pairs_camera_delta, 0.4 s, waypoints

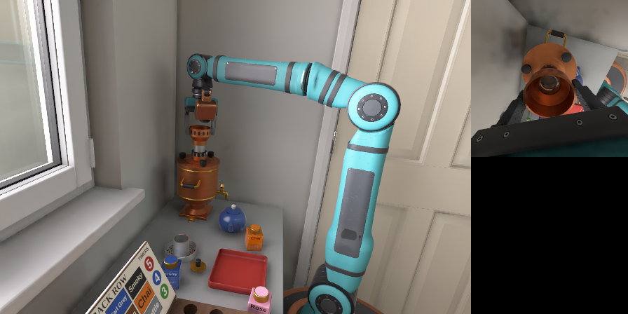R -129 -93 1016, -8 95 30, 95 -2 30, 82. Camera 558, 8 -95 -30

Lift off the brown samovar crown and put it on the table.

position x=+18 y=-5 z=-69 rotation rx=-0.5 ry=+3.9 rz=+1.6 grip=-10
